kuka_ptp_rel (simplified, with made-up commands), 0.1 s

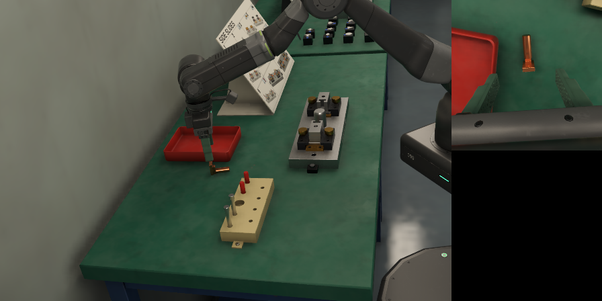R joints 20 59 50 0 71 2, 664 -286 79, -1 0 -100, 37 93 0, 74. Torso joints 472. Base. Camera 1015 976 830, -26 -82 -51, -91 38 -15

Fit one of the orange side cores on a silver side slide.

PTP_REL {A1 -0.07, A2 0.33, A3 0.35, A4 -0.06, A5 -1.01, A6 0.09}
GRIP(39.9)
